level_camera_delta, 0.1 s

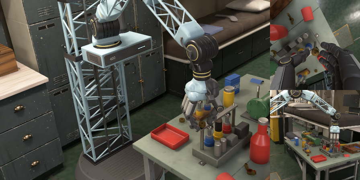R 186 655 1005, 1 100 0, -100 1 -9, 33, tips 0 -29 176, 30 26 178, 0 27 178, -30 26 178. Camera 826, -4 45 89, 100 9 0

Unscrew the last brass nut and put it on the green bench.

R500501499500549500499t500500500i500500500m500500500r500500500
